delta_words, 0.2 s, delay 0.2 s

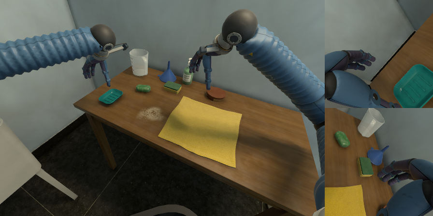R 168 313 528, 0 100 0, -30 0 95, 116, tips 15 -27 139, 23 111 142, 6 111 142, -11 111 137. L -263 390 597, 4 100 -3, 83 -5 -56, 109, tips 17 -13 147, 24 -135 133, 5 -139 138, -13 -136 132. Camera 1287, 3 68 73, 100 -4 0

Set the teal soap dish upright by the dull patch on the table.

R up 1 tipaway 0 L right 31 down 51 away 26 ccw 6 close 1t500500500i500500500m500500500r500501500
